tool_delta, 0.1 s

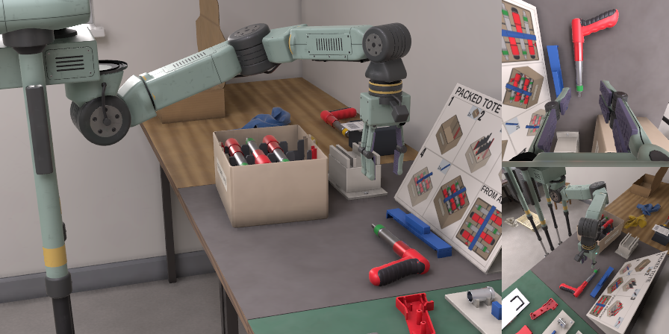R 242 523 1545, -1 100 0, -97 -1 -24, 49. Base. Camera 695, -1 32 95, 100 4 0

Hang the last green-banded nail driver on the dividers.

R537485536501500499502 B500500500
